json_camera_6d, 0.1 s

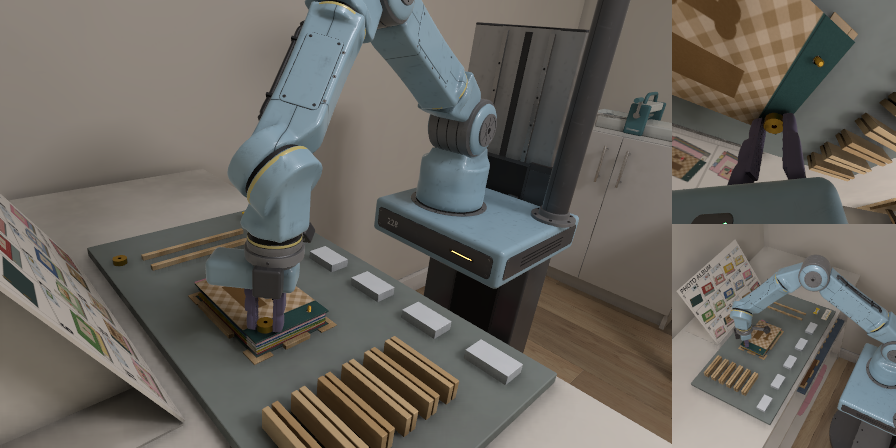R -78 120 581, -7 91 41, 99 10 -6, 21. Base. Camera 410, 6 -91 -41
{"arm": {"position": [-0.078, 0.120, 0.581], "rotation": [0.095, -0.399, 0.912, 0.993, 0.098, -0.060], "gripper": 0.021}, "base": [0.000, 0.000, 0.000]}

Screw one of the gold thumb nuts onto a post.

{"arm": {"position": [-0.080, 0.122, 0.576], "rotation": [0.557, -0.303, 0.773, 0.828, 0.280, -0.487], "gripper": 0.014}, "base": [0.000, 0.000, 0.000]}
